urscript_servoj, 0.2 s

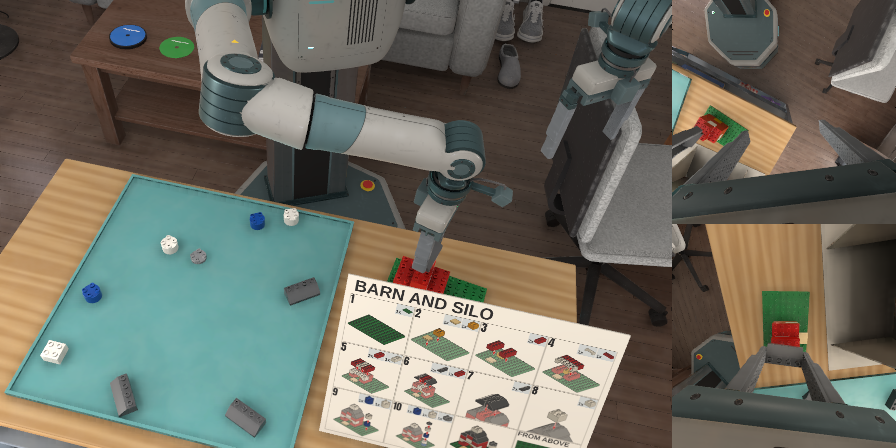R joints 103 8 -103 83 -76 82 25, 627 36 143, -1 -1 -100, 72 -69 0, 63. L joints 114 55 -93 106 108 -102 62, 549 331 287, 0 0 -100, -15 99 0, 128. Torso joints 616. Base. Camera 1213 -349 1064, -58 20 -79, 26 96 6
servoj([1.7915, 0.1483, -1.7920, 1.4443, -1.3259, 1.4225, 0.4444]) # right
rq_move(130) # right
servoj([1.9907, 0.9559, -1.6296, 1.8543, 1.8796, -1.7749, 1.0740]) # left
rq_move(0) # left
set_torso([0.616])
set_base([0.000, 0.000, 0.0000])

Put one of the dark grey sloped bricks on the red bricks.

servoj([1.7559, 0.0851, -1.7850, 1.3304, -1.3441, 1.4255, 0.2699]) # right
rq_move(150) # right
servoj([1.9911, 0.9553, -1.6292, 1.8545, 1.8805, -1.7749, 1.0747]) # left
set_base([0.000, 0.000, -0.0001])
